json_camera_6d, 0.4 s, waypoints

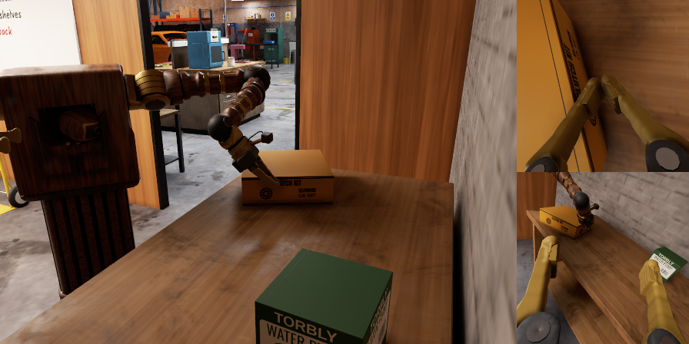R -497 -63 796, 94 -7 35, 35 24 -90, 100. L 43 33 1091, 67 72 20, -9 35 -93, 0. Camera 478, -2 -94 -34
{"right": {"position": [-0.497, -0.063, 0.796], "rotation": [0.019, -0.968, -0.251, 0.353, 0.242, -0.904], "gripper": 0.100}, "left": {"position": [0.043, 0.033, 1.091], "rotation": [0.738, -0.608, -0.294, -0.088, 0.345, -0.934], "gripper": 0.000}}

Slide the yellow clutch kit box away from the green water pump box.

{"right": {"position": [-0.497, -0.063, 0.794], "rotation": [0.020, -0.968, -0.252, 0.352, 0.242, -0.904], "gripper": 0.100}, "left": {"position": [0.041, -0.048, 1.020], "rotation": [0.734, -0.610, -0.298, -0.100, 0.337, -0.936], "gripper": 0.040}}
